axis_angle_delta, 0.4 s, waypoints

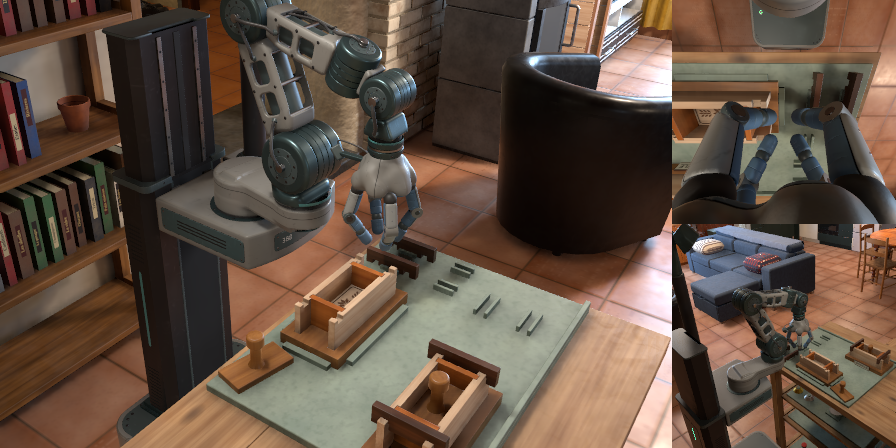R 402 -32 128, 2 0 -100, 70 71 2, 33, tips 0 -26 157, 27 0 157, 0 26 157, -26 0 157. Base. Camera 950 -983 803, -48 71 -51, 82 57 2

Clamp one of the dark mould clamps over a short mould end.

position: -0.8 5.6 -3.1; rotation: -0.29 0.86 -0.42 1.2; gripper: 3.4; thumb: 0.0 0.0 0.0; index: 0.0 0.0 -0.1; middle: 0.0 0.0 0.0; ring: 0.0 0.0 0.0
base: 0.0 0.0 0.0
